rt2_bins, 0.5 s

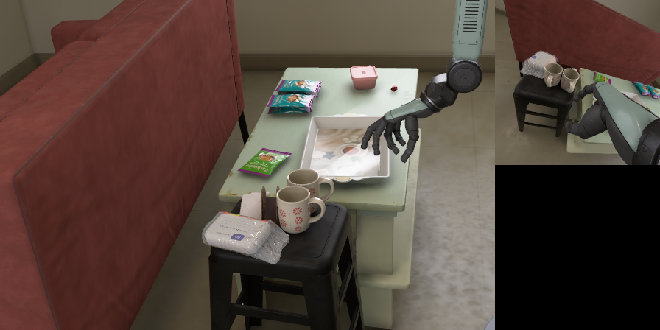R 473 47 654, 15 27 -95, 95 -30 6, 68, tips 19 21 125, 21 84 125, 4 124 122, -12 50 119, -21 41 98. Camera 390 1440 1409, 26 -84 -48, -96 -25 -9

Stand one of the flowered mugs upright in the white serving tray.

0 182 120 94 243 121 43 74 128 128 128 128 128 128 128 128 128 128 128 128 128 127 125
